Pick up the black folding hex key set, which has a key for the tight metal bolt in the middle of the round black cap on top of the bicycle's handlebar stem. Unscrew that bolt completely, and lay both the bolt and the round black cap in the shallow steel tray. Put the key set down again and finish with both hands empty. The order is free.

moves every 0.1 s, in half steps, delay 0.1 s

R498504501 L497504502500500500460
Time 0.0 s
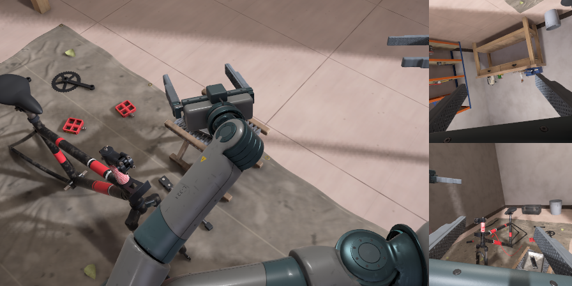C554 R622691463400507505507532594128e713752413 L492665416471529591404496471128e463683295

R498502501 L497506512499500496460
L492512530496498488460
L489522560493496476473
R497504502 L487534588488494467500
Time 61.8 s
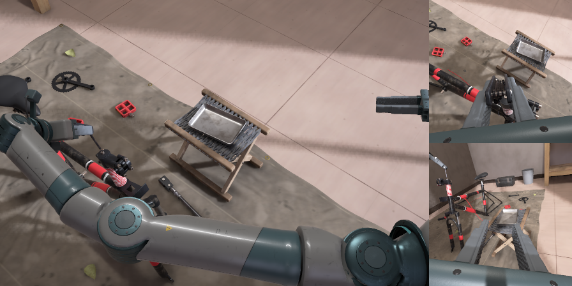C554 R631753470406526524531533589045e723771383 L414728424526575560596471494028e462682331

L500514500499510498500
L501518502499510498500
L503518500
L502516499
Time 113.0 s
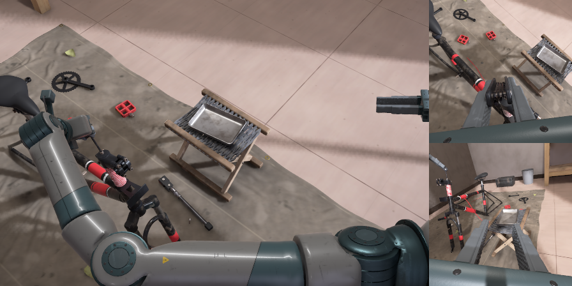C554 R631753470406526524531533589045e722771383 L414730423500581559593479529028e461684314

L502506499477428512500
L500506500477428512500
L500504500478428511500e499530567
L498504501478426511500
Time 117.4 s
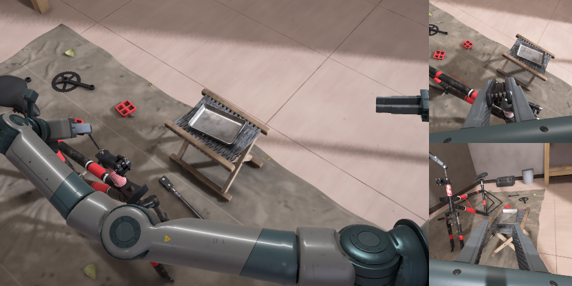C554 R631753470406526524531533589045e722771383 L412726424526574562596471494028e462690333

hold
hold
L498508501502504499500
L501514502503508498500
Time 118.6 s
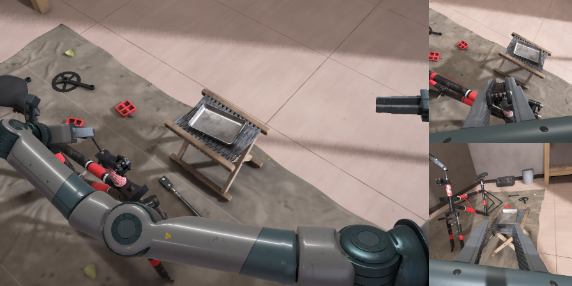C554 R631753470406526523531533589045e722771383 L414730424530573562595470489028e462691335

hold
hold
L497506500495490503500
L497504500491476504500
L497504500484458509500
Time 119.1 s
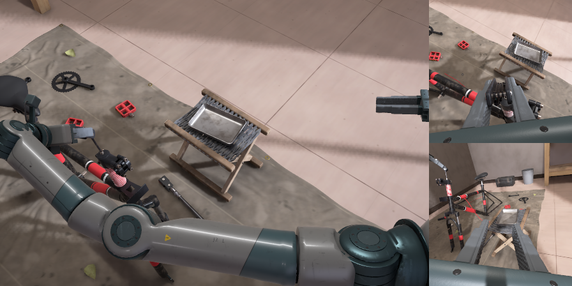C554 R631753470406526523531533589045e722771383 L414730424528573562595471492028e462691334

L498504497481442511500
L500504497480434514500
L502504496479430515500
L502504496478430514500
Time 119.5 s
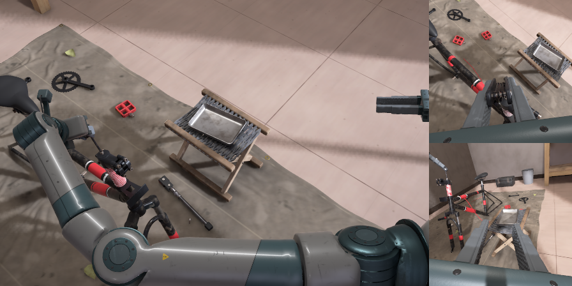C554 R631753470406526524531533589045e722771383 L414730424504580559594477524028e461686318

L502504499478428514500
L500506500478428511500
L500506500478428511500
Re502502499 L500504500478428511500e501528566
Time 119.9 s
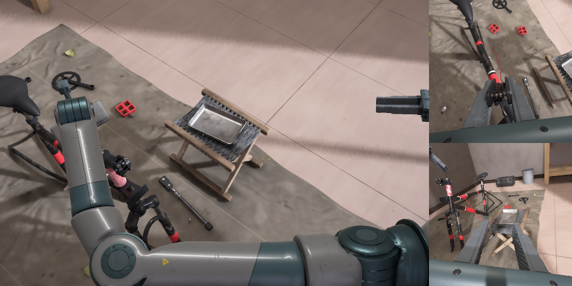C554 R631753470406526523531533589045e722771383 L415729423477586545579489561028e461684315

L500504500478426514500
L500504500478426514500
L500504500478426514500
L500504500478426511500
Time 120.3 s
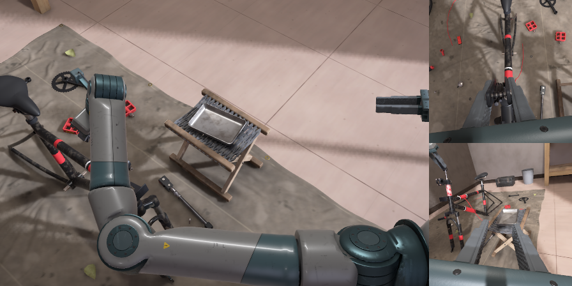C554 R631753470406526523531533589045e722771383 L415729423457588521549503587028e461689327

L500504500478426511500
L501504502478426511500
L504504502479426512500
L502504503479426512500
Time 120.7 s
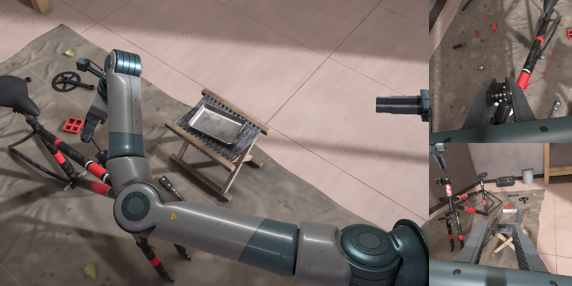C554 R631753470406526524531533589045e722771383 L415729423449586491509516598028e465694347

L502504503479430512500e559490637
L503504505483438510500
L503504505486452508500e553472595
L502502503492470506500
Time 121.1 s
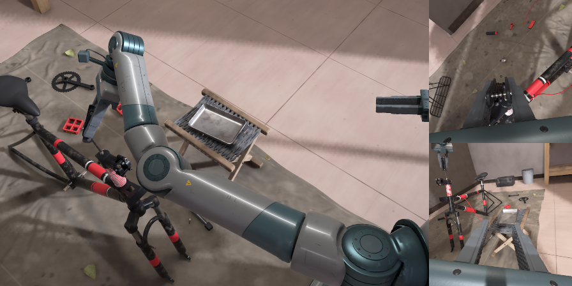C554 R631753470406526524531533589045e722771383 L416729424453580463471526592028e475694369

L500500503
L495494503
L493486505500502500500
L493486505505516497500
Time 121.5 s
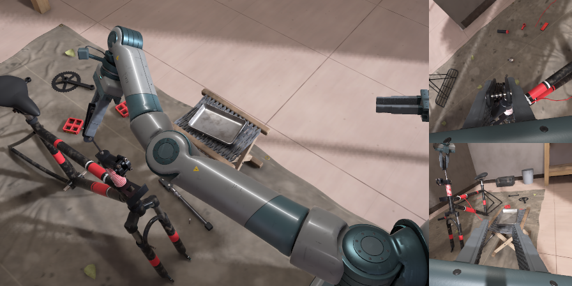C554 R631753470406526524531533589045e722771383 L416728424455578457462527588028e479691377

L492492503508534494500
L493498500515552490500
L493500497519564489500
L496498498521572488500
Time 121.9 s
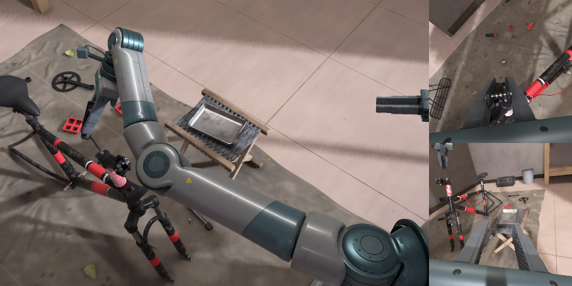C554 R631753470406526523531533589045e722771383 L415726424450581469480524595028e475691369

L496498498521576488500
L496500498522576486500
L496500501521576485500
L494500502522576486500
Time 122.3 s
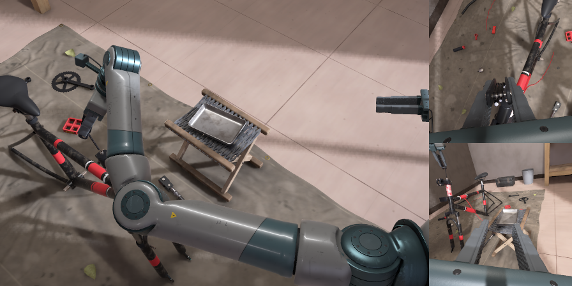C554 R631753470406526523531533589045e722771383 L414726424449586500521512597028e465692347

L494498502522578486500
L494500502524578485500
L496502501524578485500
L494502502524576485500
